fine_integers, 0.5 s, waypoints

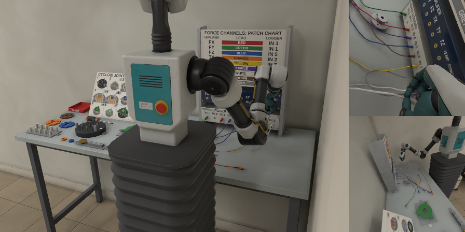R 504 -281 176, -4 -24 -97, 68 71 -20, 0, tips 17 37 106, 19 53 109, 6 45 63, -10 43 56, -22 42 51. Base. Camera -932 -480 736, 84 40 -36, 42 -91 -5
50365,-28136,17629,11219,28592,-3654,0,1700,3742,10607,1894,5252,10884,643,4537,6306,-996,4269,5629,-2162,4187,5064,0,0,0

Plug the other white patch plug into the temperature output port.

54792,-24283,18760,5991,28636,-1902,40,1879,4519,10218,2093,4370,10296,642,4542,6302,-1008,4282,5623,-2120,4184,5049,-6,0,0
